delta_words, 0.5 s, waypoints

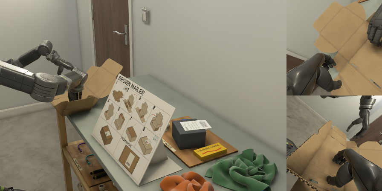R -369 734 1593, 0 100 1, -41 -1 91, 51, tips 16 13 124, 21 79 125, 4 79 125, -12 80 121, -27 82 110. L -444 676 1815, -2 100 0, -97 -2 -24, 50, tips 15 -14 125, 21 -80 125, 4 -79 125, -13 -80 122, -28 -82 109. Base. Camera 1571, 0 39 92, 100 1 0

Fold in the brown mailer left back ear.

R left 2 down 13 near 3 tipaway 1 tipleft 1 close 4t497504501m499501500r500500500l500500500 L right 8 up 2 away 19 ccw 13 tipright 1 close 1t500499500i500500500m500500500r500500500 B500500500
